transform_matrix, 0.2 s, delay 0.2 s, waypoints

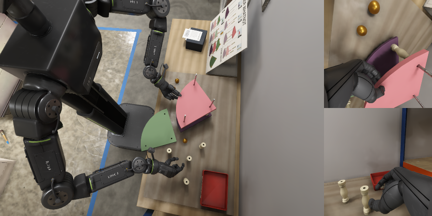R 501 -283 112, 54 52 -66, 80 -56 22, 13, tips 13 21 104, 14 58 105, 5 36 62, -8 34 55, -18 33 49. L 457 46 132, 89 -46 6, -5 3 100, 9, tips 13 -32 102, 19 -53 104, 5 -53 103, -8 -34 54, -18 -33 49. Base. Camera 491 -308 941, -14 32 -94, 98 17 -8
right matrix: 0.254 0.803 0.539 0.501 0.647 -0.556 0.522 -0.283 0.719 0.216 -0.661 0.112; gripper: 0.013; thumb: 0.013 0.021 0.104; index: 0.014 0.058 0.105; middle: 0.005 0.036 0.062; ring: -0.008 0.034 0.055; little: -0.018 0.033 0.049
left matrix: 0.458 -0.052 0.887 0.457 0.889 0.028 -0.457 0.046 -0.001 0.998 0.060 0.132; gripper: 0.009; thumb: 0.013 -0.032 0.102; index: 0.019 -0.053 0.104; middle: 0.005 -0.053 0.103; ring: -0.008 -0.034 0.054; little: -0.018 -0.033 0.049
base: 0.000 0.000 0.000

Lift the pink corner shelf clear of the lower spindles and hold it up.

right matrix: -0.066 0.648 0.759 0.454 0.909 -0.275 0.313 -0.190 0.411 0.711 -0.571 0.152; gripper: 0.023; thumb: 0.012 0.014 0.105; index: 0.013 0.065 0.105; middle: 0.005 0.036 0.063; ring: -0.008 0.034 0.056; little: -0.018 0.033 0.050
left matrix: 0.461 -0.053 0.886 0.477 0.888 0.031 -0.460 0.036 -0.003 0.998 0.061 0.134; gripper: 0.000; thumb: 0.020 -0.068 0.076; index: 0.017 -0.032 0.095; middle: 0.004 -0.033 0.092; ring: -0.008 -0.033 0.052
